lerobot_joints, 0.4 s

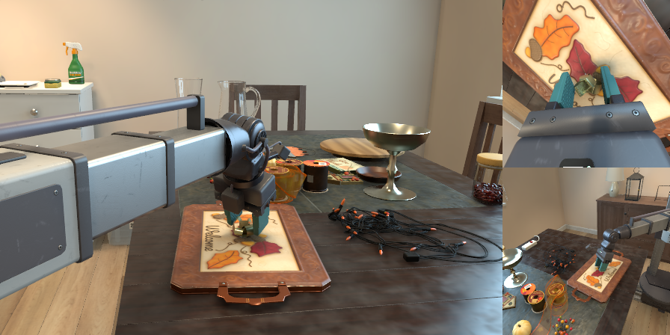R joints 37 118 114 7 -66 4, 630 -405 805, 39 -15 -91, -64 -75 -15, 45. Torso joints 501. Camera -188 -254 1112, 95 -18 -24, -18 -98 2
{"j1.pos": 36.6, "j2.pos": 118.2, "j3.pos": 114.5, "j4.pos": 6.9, "j5.pos": -66.0, "j6.pos": 4.0, "grip.pos": 48, "t1.pos": 501.3}

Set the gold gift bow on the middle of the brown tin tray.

{"j1.pos": 36.6, "j2.pos": 118.1, "j3.pos": 114.4, "j4.pos": 6.9, "j5.pos": -66.0, "j6.pos": 4.0, "grip.pos": 71, "t1.pos": 500.7}
